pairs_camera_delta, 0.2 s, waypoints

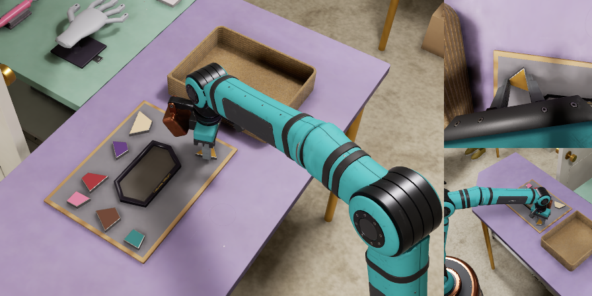R -32 0 1620, -1 62 78, -22 76 -61, 34. Camera 1301, 1 -62 -79

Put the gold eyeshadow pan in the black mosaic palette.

position x=-3 y=-9 z=-15 rotation rx=+0.0 ry=+0.2 rz=+0.8 grip=-4
